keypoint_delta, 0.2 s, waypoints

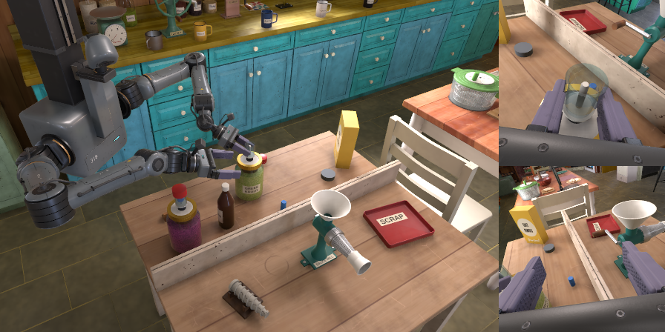R -40 795 950, 93 26 26, 27 0 -96, 94. L 14 936 1217, 86 43 -27, -30 0 -95, 40. Base. Camera 1180, 1 64 76, 100 -2 0

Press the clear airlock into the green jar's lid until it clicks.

R500500500 L499501500496499481508498519 B500500500
